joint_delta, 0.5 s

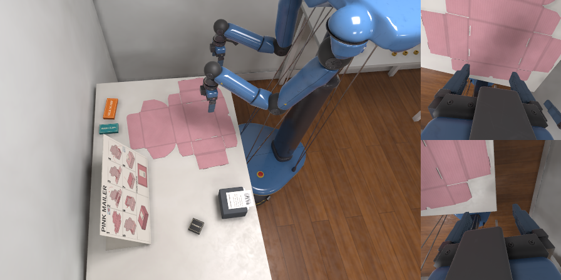R joints 24 -15 121 1 -106 -24, 319 -316 920, 1 2 -100, 1 -100 -2, 94. L joints -33 12 100 0 -111 32, 441 -15 969, 2 -1 -100, 0 -100 1, 92. Torso joints 787. Base. Camera 708 859 2180, -16 -47 -87, -97 23 5

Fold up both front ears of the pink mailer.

R305476418521677687456 L604299611501636396458 B500500500
